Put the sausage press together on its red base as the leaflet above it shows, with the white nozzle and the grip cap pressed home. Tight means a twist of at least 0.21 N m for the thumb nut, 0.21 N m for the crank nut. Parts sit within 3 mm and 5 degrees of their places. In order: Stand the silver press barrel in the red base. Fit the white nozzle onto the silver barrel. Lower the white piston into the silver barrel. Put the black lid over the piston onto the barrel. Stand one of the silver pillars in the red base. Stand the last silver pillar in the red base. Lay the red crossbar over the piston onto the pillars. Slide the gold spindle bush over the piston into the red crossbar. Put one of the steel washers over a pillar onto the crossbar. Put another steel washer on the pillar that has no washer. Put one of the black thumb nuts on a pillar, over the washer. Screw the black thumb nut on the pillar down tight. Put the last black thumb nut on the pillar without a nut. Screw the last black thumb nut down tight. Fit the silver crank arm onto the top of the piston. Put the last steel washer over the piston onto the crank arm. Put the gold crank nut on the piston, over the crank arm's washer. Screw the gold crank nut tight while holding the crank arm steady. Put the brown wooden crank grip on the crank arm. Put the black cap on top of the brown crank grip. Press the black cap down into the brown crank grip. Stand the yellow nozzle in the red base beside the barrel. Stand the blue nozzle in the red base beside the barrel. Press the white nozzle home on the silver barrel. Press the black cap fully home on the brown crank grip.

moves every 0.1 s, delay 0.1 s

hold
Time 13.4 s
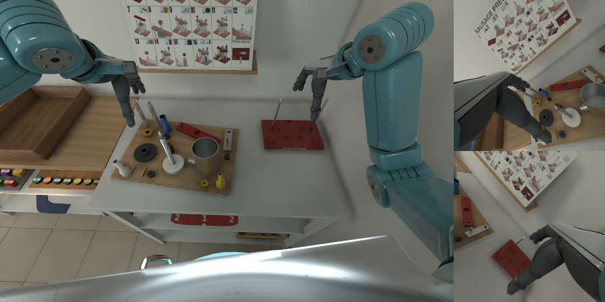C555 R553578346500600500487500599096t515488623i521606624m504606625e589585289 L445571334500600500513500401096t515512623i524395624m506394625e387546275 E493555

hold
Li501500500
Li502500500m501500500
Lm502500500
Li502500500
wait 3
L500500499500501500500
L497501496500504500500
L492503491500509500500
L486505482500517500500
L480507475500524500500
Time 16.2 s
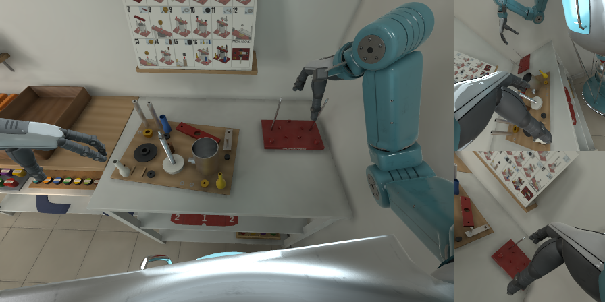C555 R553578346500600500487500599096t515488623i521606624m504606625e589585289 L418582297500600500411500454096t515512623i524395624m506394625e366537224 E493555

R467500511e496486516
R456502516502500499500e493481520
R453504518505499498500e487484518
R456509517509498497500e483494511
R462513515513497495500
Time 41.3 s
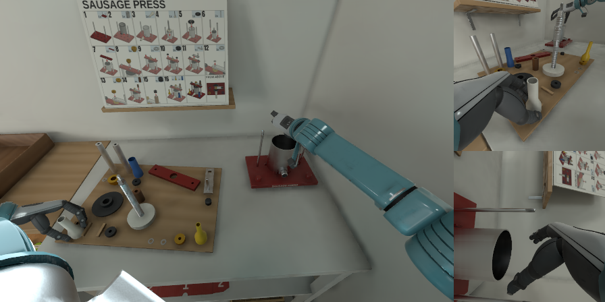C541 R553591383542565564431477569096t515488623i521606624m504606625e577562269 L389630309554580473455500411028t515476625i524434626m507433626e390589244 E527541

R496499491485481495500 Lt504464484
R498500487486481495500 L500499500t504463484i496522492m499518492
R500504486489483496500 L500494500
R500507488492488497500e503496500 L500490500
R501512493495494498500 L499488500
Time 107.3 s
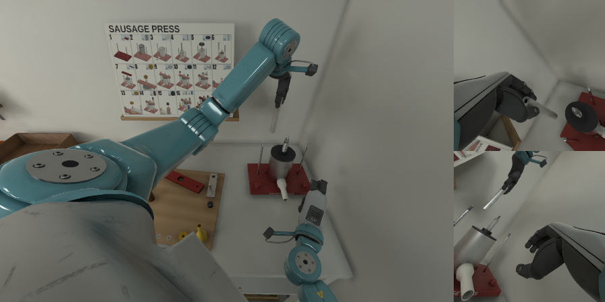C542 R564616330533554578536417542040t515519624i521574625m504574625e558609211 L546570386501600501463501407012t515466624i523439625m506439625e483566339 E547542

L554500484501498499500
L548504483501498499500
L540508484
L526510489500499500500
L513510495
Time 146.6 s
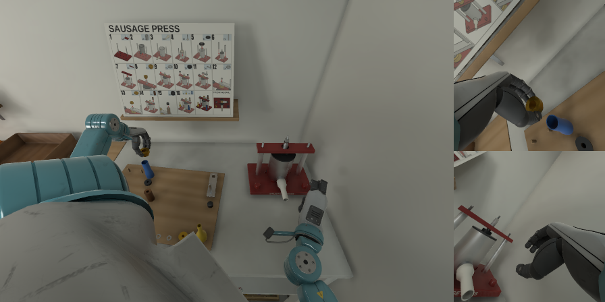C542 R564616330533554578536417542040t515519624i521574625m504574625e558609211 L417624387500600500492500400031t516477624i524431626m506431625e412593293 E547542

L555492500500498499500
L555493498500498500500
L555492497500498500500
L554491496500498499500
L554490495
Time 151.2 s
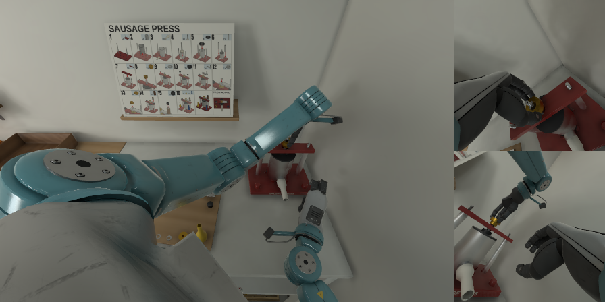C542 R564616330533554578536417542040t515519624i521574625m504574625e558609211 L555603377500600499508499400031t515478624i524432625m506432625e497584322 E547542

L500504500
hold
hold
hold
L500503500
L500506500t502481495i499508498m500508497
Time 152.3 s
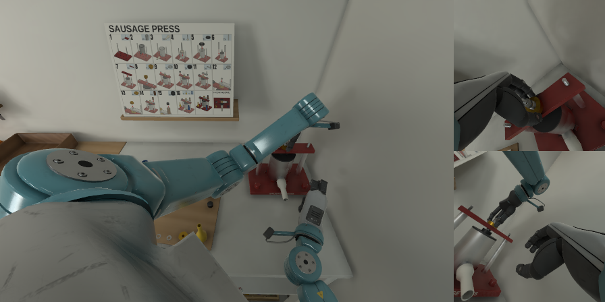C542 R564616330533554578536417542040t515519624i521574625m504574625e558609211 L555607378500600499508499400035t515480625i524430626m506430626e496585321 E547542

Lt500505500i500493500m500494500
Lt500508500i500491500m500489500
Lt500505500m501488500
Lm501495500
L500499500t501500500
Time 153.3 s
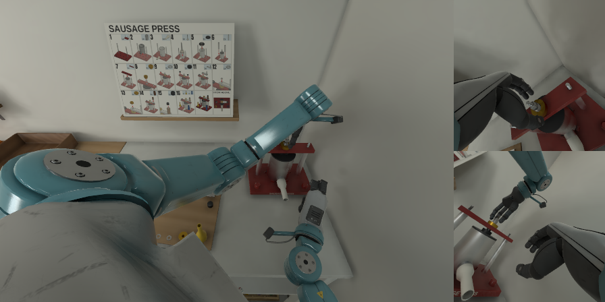C542 R564616330533554578536417542040t515519624i521574625m504574625e558609211 L555601377500600499507499400052t515487625i524421625m506420626e497583322 E547542

L500496500
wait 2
Li500499500m500501500
Lt500505501i498493501m499509497
Lt500514501i496484501m498526482
Lt500521499i494478499m499533463
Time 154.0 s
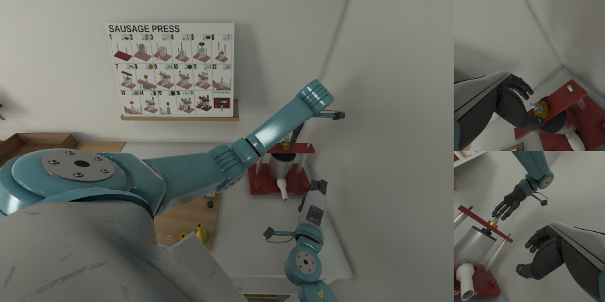C542 R564616330533554578536417542040t515519624i521574625m504574625e558609211 L555599377500600499508499400053t515489625i523416626m506425624e498582323 E547542

Lt500520497i494481497m501526458
Li495489497m501512467
hold
Lt500503500m500501493
hold
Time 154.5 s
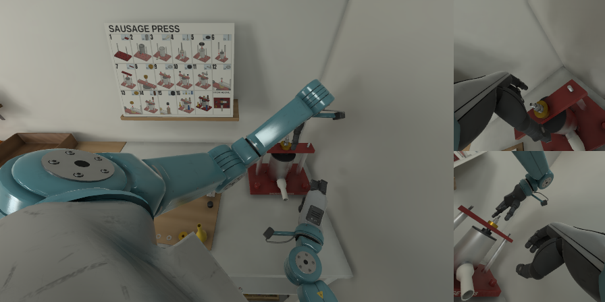C542 R564616330533554578536417542040t515519624i521574625m504574625e558609211 L555599377500600499508499400071t515511623i516394624m506457576e498582323 E547542

hold
hold
L492501500t500490502i500510502
L481503500t500484501i499516501
L466507500t500485499i499516497e470517505
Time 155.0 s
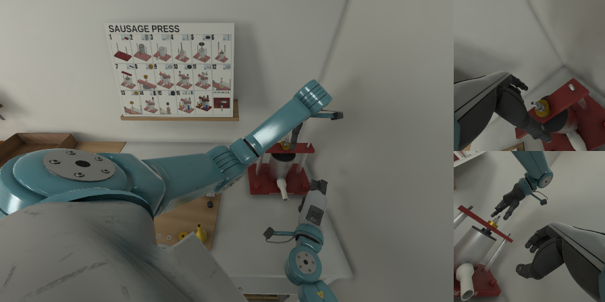C542 R564616330533554578536417542040t515519624i521574625m504574625e558609211 L552599377500600499508499400065t515508624i515399625m506457575e497583323 E547542

L454510500t500489495i500512492
L446511500t500491489i501511484
L444511500t501489484i502511486
L444511500t501490487i501510491
L444511500t501488492i501510497
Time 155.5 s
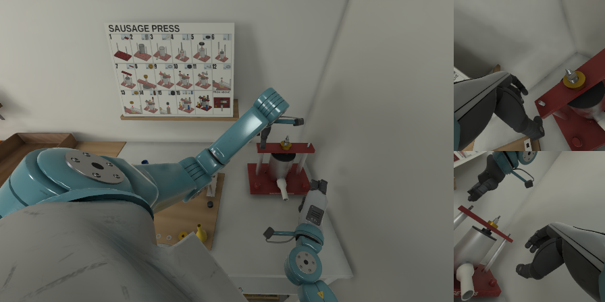C542 R564616330533554578536417542040t515519624i521574625m504574625e558609211 L527604377500600499507499400032t516487612i516423609m506457575e476593323 E547542

L444511500t501489497i501506499
L444511500t501494499i501506500
L444512500t500499500i500504500
L444511500t500501500
L444511500t500500499e452501479
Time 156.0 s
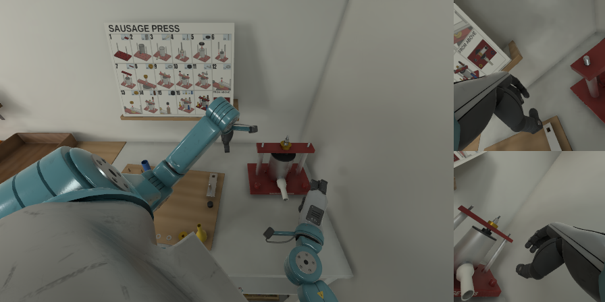C542 R564616330533554578536417542040t515519624i521574625m504574625e558609211 L497610377500600499507499400017t517477607i517432608m506457574e450600317 E547542

L444511500t500496500e454499476
L444511499t500499499i500502499
L444511499t500496499i501506498m500499498
L444511500t500499500i500501500m500499500
L444512500t500496499i500504499m500500499
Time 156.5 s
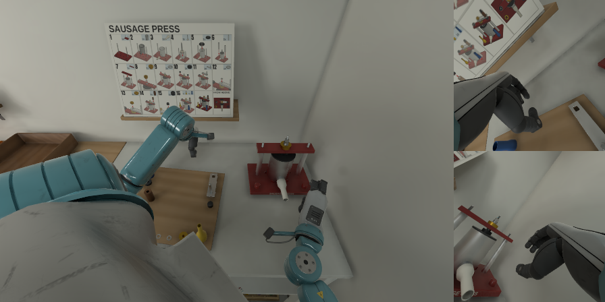C542 R564616330533554578536417542040t515519624i521574625m504574625e558609211 L467616376500600499507499400013t517474606i518436607m506457573e427600303 E547542

L444512500t500499501i499497501m500500501
L444512499
L444512500
L445513500i500499500
L445514499
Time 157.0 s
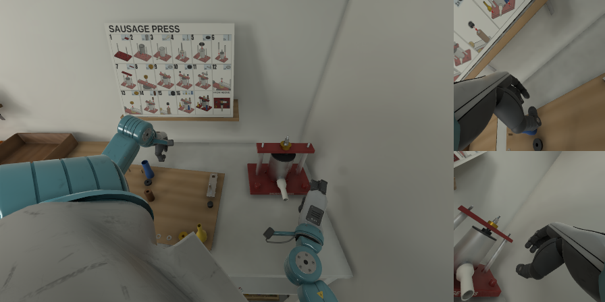C542 R564616330533554578536417542040t515519624i521574625m504574625e558609211 L437623376500600499507499400013t517472607i517433608m506457574e415598288 E547542

L445516498
L446518498501500500500
L447521498
L448524498
L450526497
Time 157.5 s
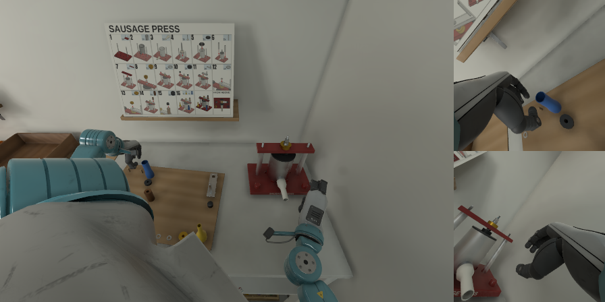C542 R564616330533554578536417542040t515519624i521574625m504574625e558609211 L408632375500600500507499400013t517473607i517433608m506456574e409595280 E547542

L454528496
L458529496
L469524497
L481516497
L491508499
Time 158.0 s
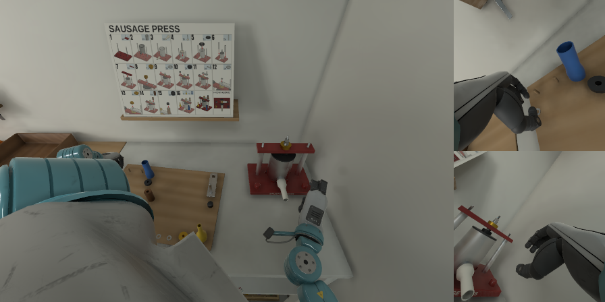C542 R564616330533554578536417542040t515519624i521574625m504574625e558609211 L387645373501600500507500400013t517473607i517433608m506456574e407592280 E547542

hold
L500500500
hold
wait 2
L500509499
L500517499
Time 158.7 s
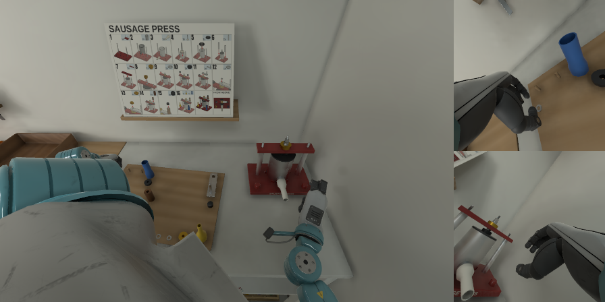C542 R564616330533554578536417542040t515519624i521574625m504574625e558609211 L385647372500600500507500400013t517473607i517433608m506456574e407592281 E547542

L500519500
L500517500
L500511500
hold
hold
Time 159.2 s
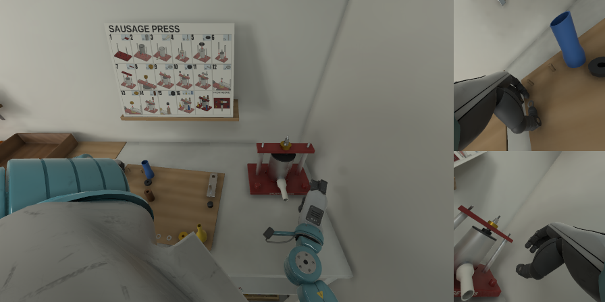C542 R564616330533554578536417542040t515519624i521574625m504574625e558609211 L385655372500600500507500400013t517473607i518434607m506457574e409594282 E547542

Lt501497500i500502501
Lt500495500i500504501
hold
Lt500497500i500505500
Li500505500
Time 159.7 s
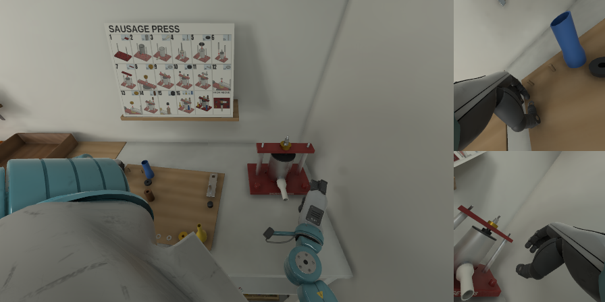C542 R564616330533554578536417542040t515519624i521574625m504574625e558609211 L385655372500600500507500400007t517468607i518436608m506457574e409594282 E547542

Lt500499500
Lt500498500i500505501
Lt500497500
Li500505500
Lt500500499i500501499
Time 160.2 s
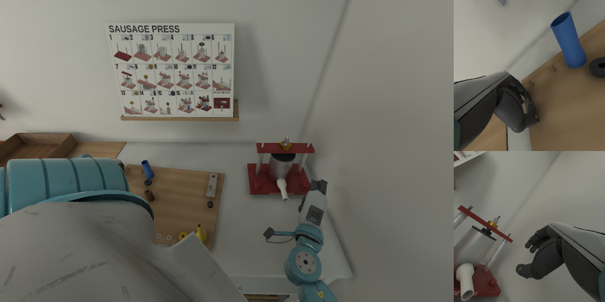C542 R564616330533554578536417542040t515519624i521574625m504574625e558609211 L385655372500600500507500400003t517467607i518441608m506457574e409594282 E547542

Lt501498497i501503497m500500497
Li501503498
L500501499t501496498i501504499m500500497
L500498499m500500497
L501494499m500500497
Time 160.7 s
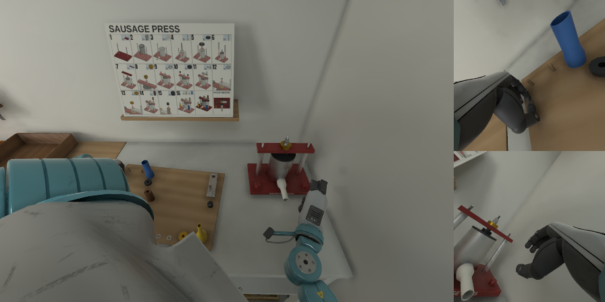C542 R564616330533554578536417542040t515519624i521574625m504574625e558609211 L385655372500600500507500400003t518467606i519441607m506457571e409594282 E547542

L500491500m500500497
L500491500
L500494500i500504498m500500497
hold
hold
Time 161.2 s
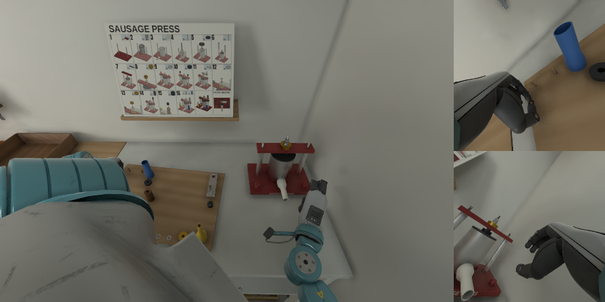C542 R564616330533554578536417542040t515519624i521574625m504574625e558609211 L385651372500600500507500400003t518467606i518441608m506456566e408593281 E547542

Lm500499498
L501499500
L505493501
L512486502500501500500
L523476504500502500500
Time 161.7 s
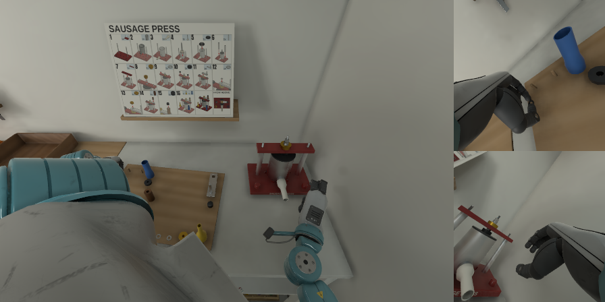C542 R564616330533554578536417542040t515519624i521574625m504574625e558609211 L387649372500600500507500400003t518467606i518441608m506455564e408593281 E547542

L532468505500502500500
L539466506500503500500
L544467506500503500500
L548470507500504500500
L550474506500504500500
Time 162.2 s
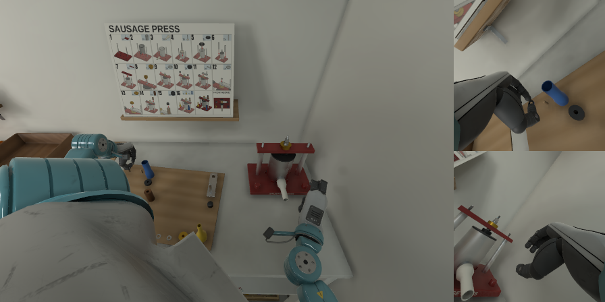C542 R564616330533554578536417542040t515519624i521574625m504574625e558609211 L403635375499600500503500400003t518467606i518441608m506455564e407593279 E547542

L551477506500504500500
L552478505500504499500
L553479504500504499500
L553480503500504500500t499497499
L553481503500504500500
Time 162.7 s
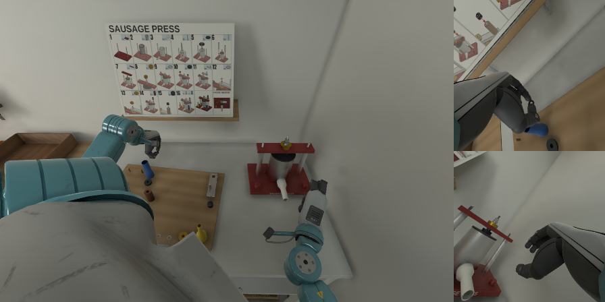C542 R564616330533554578536417542040t515519624i521574625m504574625e558609211 L434621378499600501495501400003t518467606i518441608m506455564e410594287 E547542

L553481503500504500500
L553481503500504500500
L553481502499504499500
L553481502500504499500
L553480503500504500500
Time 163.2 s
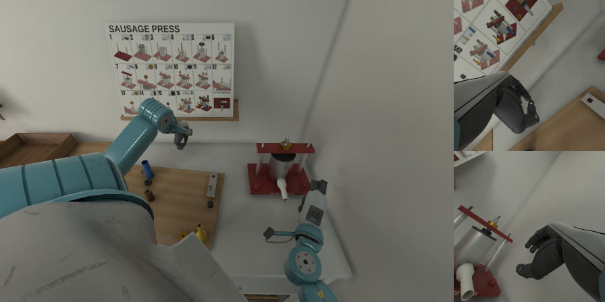C542 R564616330533554578536417542040t515519624i521574625m504574625e558609211 L462611380499600500488500401004t517467607i518442608m506455564e416593302 E547542

L553480504500504500500
L553480505500504500500
L553480507500504499500
L552480508500504499500
L553482508500504499500
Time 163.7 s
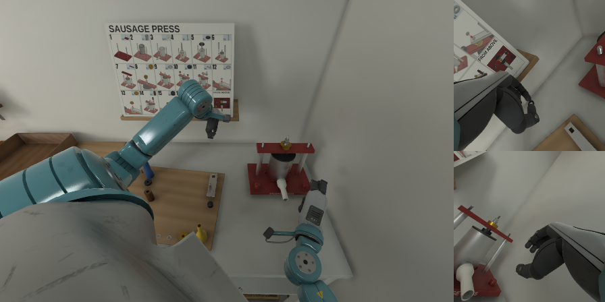C542 R564616330533554578536417542040t515519624i521574625m504574625e558609211 L490600383499600501481500402004t517467607i518442608m506455564e430587322 E547542

L554484508500504500500
L556487506500504500500
L556490504501504499500
L557495501501503499500
L557499498500503499500
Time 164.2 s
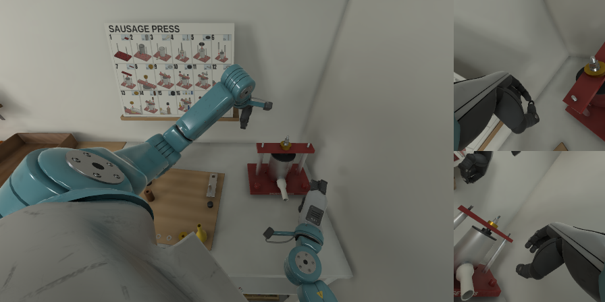C542 R564616330533554578536417542040t515519624i521574625m504574625e558609211 L519593386498600501475500403004t517467607i518442608m506455564e455583334 E547542

L557502495500503499500
L556505493501503499500
L555507491501502500500
L555509490501502500500
L554511489500502499500
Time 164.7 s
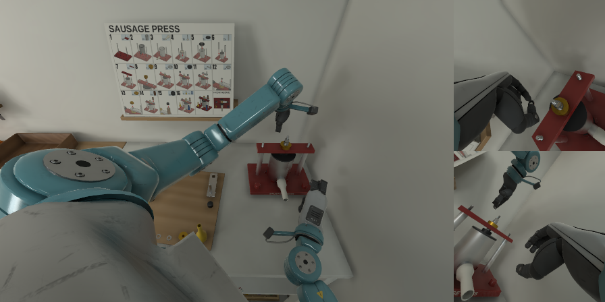C542 R564616330533554578536417542040t515519624i521574625m504574625e558609211 L550596383498600501471500404004t517467607i518442608m506455564e480579333 E547542

L552514489500502499500
L547516489500502499500
L540518491501502500500
L524517494
L510513498
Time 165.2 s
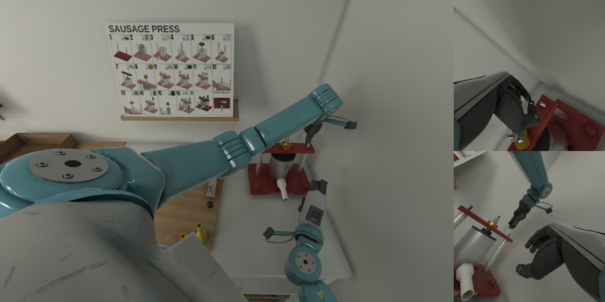C542 R564616330533554578536417542040t515519624i521574625m504574625e558609211 L574604378498600501467500406004t517467607i518442608m506455564e501574326 E547542

L502508500500500499500m500500501
Lt500498499i501503498m500500502
hold
Lm500501502
L500501500m500501502
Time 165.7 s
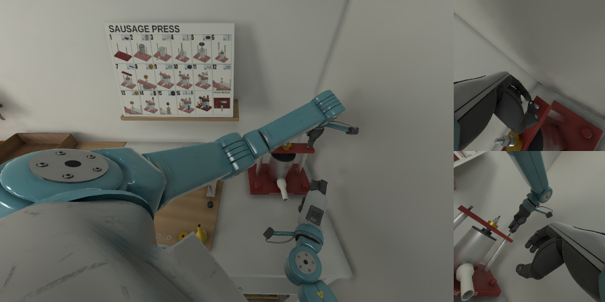C542 R564616330533554578536417542040t515519624i521574625m504574625e558609211 L576606378498600501467501406004t517467607i519442608m506456566e503574325 E547542

L500504500
L500507500499500500500
L500506500
hold
hold
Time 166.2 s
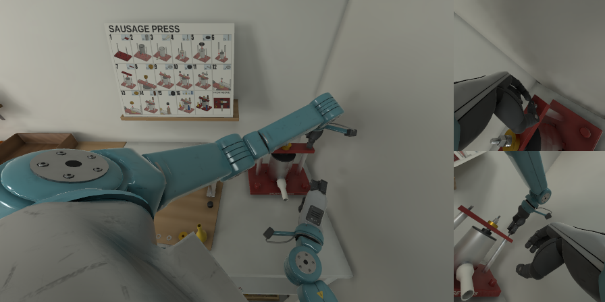C542 R564616330533554578536417542040t515519624i521574625m504574625e558609211 L575608378499600500467500406003t517467607i519442608m506457567e503575325 E547542

hold
L500503500
L500506500
L500508500
L500507500t500498499i500502499
L500505500t500499500i500501500
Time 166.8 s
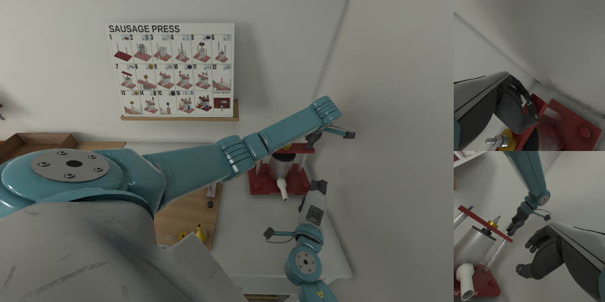C542 R564616330533554578536417542040t515519624i521574625m504574625e558609211 L575611378498600500467500406003t517467607i519442608m506457567e502575324 E547542

L500503500t500501500i500499500
Lt500502500i500498500
Lt500503500i500497500
Lt500507501i499492500m500500503
Lt500504500m500500505
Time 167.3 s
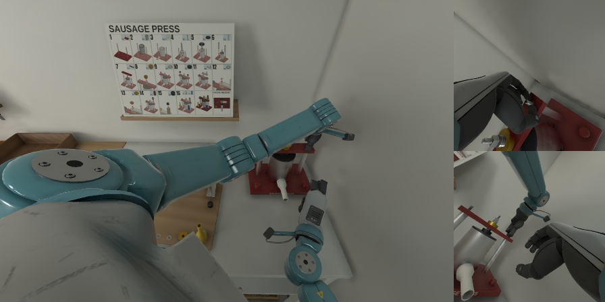C542 R564616330533554578536417542040t515519624i521574625m504574625e558609211 L576612378499600501467500406006t517469607i519440608m506457567e502576324 E547542

Li499495500m500500505
Lt500500499m500500504
L500499500
L500494500
L499488499500501500500
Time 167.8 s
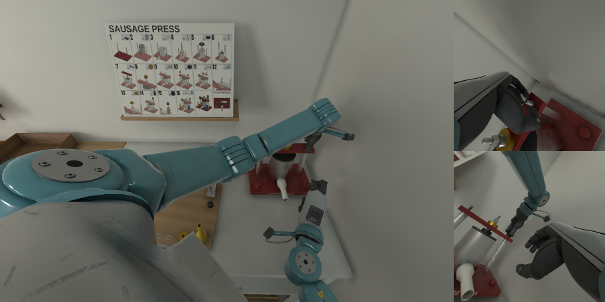C542 R564616330533554578536417542040t515519624i521574625m504574625e558609211 L575612378498600500467500406013t517473607i518433608m506457574e502576324 E547542

L491485494500504500500
L482485488500507500500e476511510
L469488480500511500500
L459492473499515500500
L454496470499517500500
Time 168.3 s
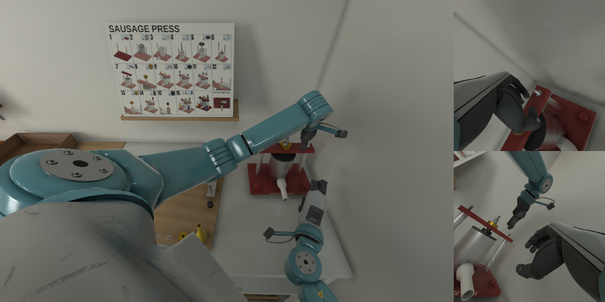C542 R564616330533554578536417542040t515519624i521574625m504574625e558609211 L566604371499600501455501411013t517473606i518433608m506457574e493580327 E547542

L453500470499518501500
L453504471499519501500
L453508472499519501500
L454511475499519500500
L456513477499519500500
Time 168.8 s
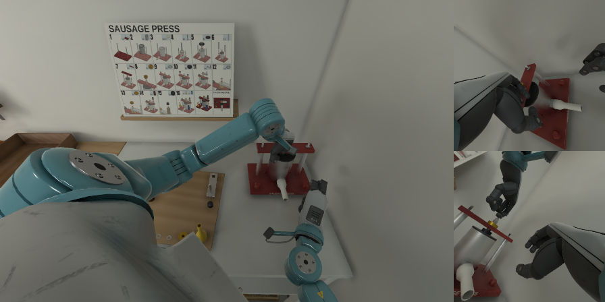C542 R564616330533554578536417542040t515519624i521574625m504574625e558609211 L542606356499600501428500430013t517473606i518433608m506457574e464591328 E547542

L457515479499519501500
L457517480499519501500
L458517482499519500500
L458517483499519500500
L458517483499519500500
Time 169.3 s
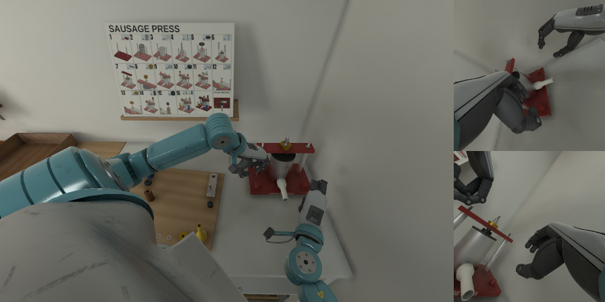C542 R564616330533554578536417542040t515519624i521574625m504574625e558609211 L519614345499600501409500459013t517473606i518433608m506457574e432588322 E547542

L458517483499519500500
L458517483500519500500
L458517483500519501500e465481476
L458517483499519501500e472489472
L458517483499519501500e476493470
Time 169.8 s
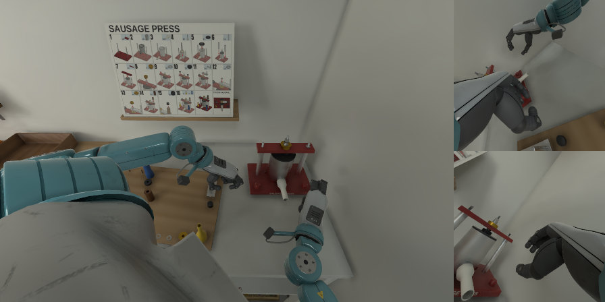C542 R564616330533554578536417542040t515519624i521574625m504574625e558609211 L497623336500600501400500494013t517473606i518433608m506457574e407575312 E547542

L457518483500519501500
L457518483500520501500
L458517483500520501500
L459517483500519501500e490501473
L460518483500519500500e494508470
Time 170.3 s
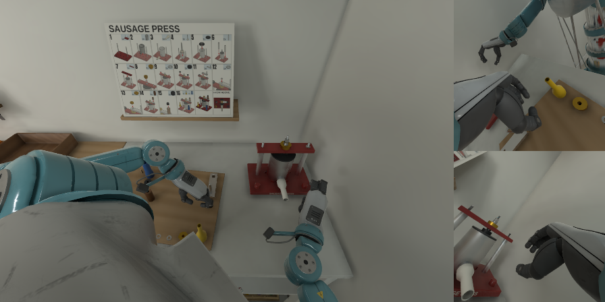C542 R564616330533554578536417542040t515519624i521574625m504574625e558609211 L474632326500600501404500528013t517473606i518433608m506457574e397571296 E547542

L460519482499520500500e498512471
L461519482499520501500e501513473
L462519482500519501500e501510477
L464519482500519501500e499504481
L467519483500518501500e501505483
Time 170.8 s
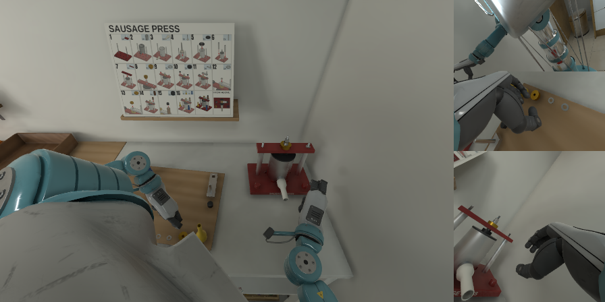C542 R564616330533554578536417542040t515519624i521574625m504574625e558609211 L453641316501600500420500560013t517473606i518433608m506457574e395576281 E547542

L475515487500513501500e501504488
L484510491500508501500
L493504496500504501500
L498501499
hold
